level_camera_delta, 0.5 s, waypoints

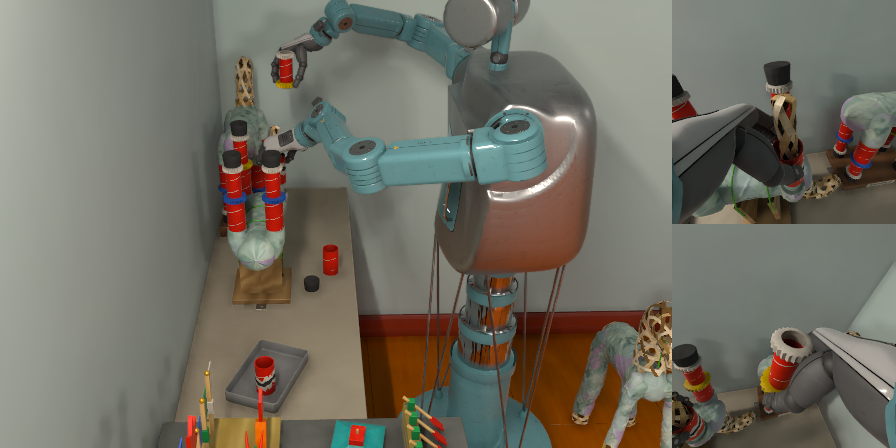R -133 642 1872, -26 88 -39, -83 0 55, 46, tips 15 15 124, 21 76 125, 4 77 125. L -153 798 1704, -15 82 55, 97 0 25, 37, tips 15 -20 124, 22 -71 125, 4 -72 126. Base. Camera 1133, 0 50 87, 100 0 0

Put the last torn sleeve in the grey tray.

R500500500500500500485t501510499i500493499m500495499 L502331493500500500485t500489498i500506499m500504499
